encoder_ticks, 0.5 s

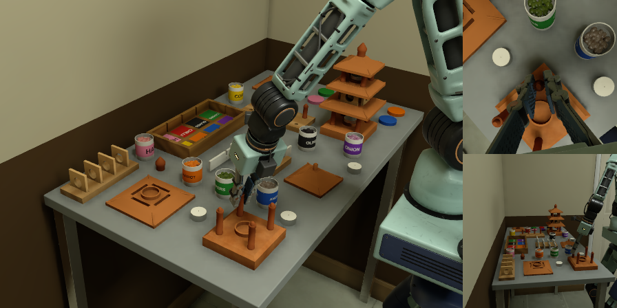R joints -42 18 -8 131 -37 26 94, 408 161 81, 31 -15 -94, -45 -89 -1, 15. Torso joints 399. Base. Camera -94 974 748, 47 -72 -51, -82 -56 4
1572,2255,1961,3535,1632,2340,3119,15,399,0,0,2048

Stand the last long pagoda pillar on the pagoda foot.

1573,2256,1961,3535,1632,2339,3118,29,399,0,0,2048
